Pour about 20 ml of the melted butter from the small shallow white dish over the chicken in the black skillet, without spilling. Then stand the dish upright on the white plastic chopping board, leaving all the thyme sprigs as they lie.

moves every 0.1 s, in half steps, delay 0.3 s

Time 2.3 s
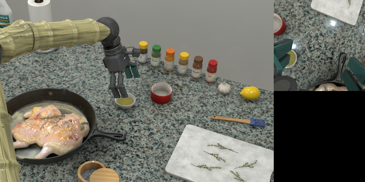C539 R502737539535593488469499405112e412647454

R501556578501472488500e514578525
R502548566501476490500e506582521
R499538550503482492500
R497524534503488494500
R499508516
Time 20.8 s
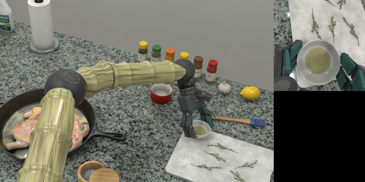C539 R569770522533587463425500434083e459687472

hold
hold
hold
hold
R498500500
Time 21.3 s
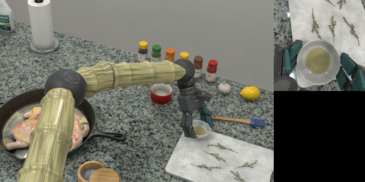C539 R569770522533587463425500434083e459687472

R496502504
R493504505
R493504505
R493506505
R495504506
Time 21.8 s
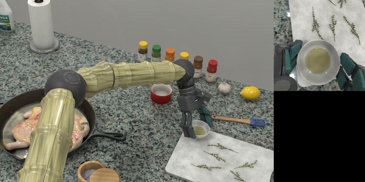C539 R568771522533587463425500434083e459688472

R496504504
R498506500
R498506500
R498506500
R498506498
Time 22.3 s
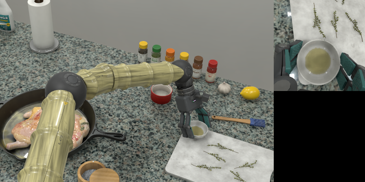C539 R567773524533587462425500434083e459690472

R498508498
R498508498
R498496498
hold
R500498500
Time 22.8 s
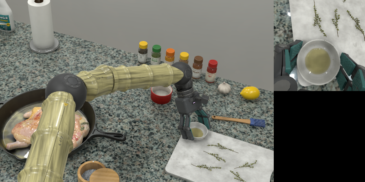C539 R567775524533587463425500434083e459691472

hold
hold
hold
hold
hold
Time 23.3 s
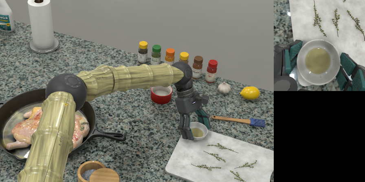C539 R567775524533587463425500434083e459691472

R498498498500500500510
R498498498500500500509
hold
hold
R498498500500500498514
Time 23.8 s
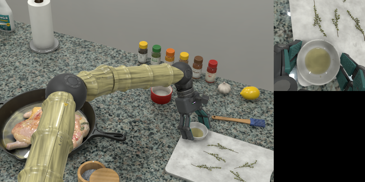C539 R567775524533587463425500434091e459691472

R498496500
R498494500500500500500
R500490498
R500484498500500500503
R498470500
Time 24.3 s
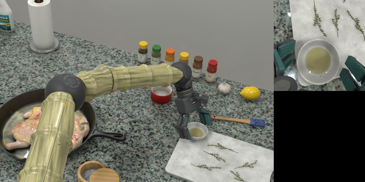C539 R567774524533587463425500434106e459691472

R494452501
R491436505
R489422509502500500503e492454495
R489424509e494456495
R489434511e496466496
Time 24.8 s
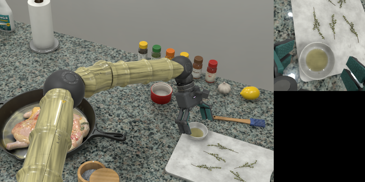C539 R567767524533587463425500434109e458688472

R489454509e496482498
R491470507e496488498
R496484504e502494500
Re502498500
hold
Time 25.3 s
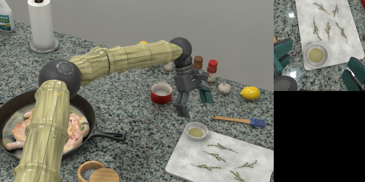C539 R564750527533587463425500434112e456678471

hold
hold
hold
hold
hold
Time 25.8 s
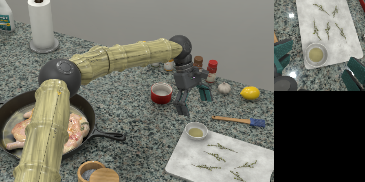C539 R564749528533587463425500434112e456677471

hold
hold
hold
hold
hold
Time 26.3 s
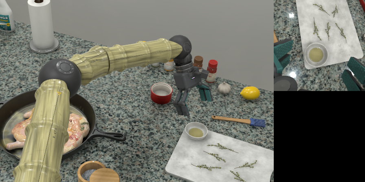C539 R564749528533587463425500434112e456678471

hold
hold
hold
hold
hold
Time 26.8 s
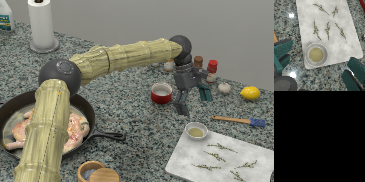C539 R564749528533587463425500434112e456678471

hold
hold
hold
hold
hold
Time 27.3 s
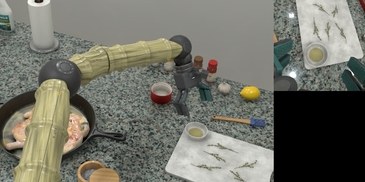C539 R564749528533587463425500434112e456678471

done
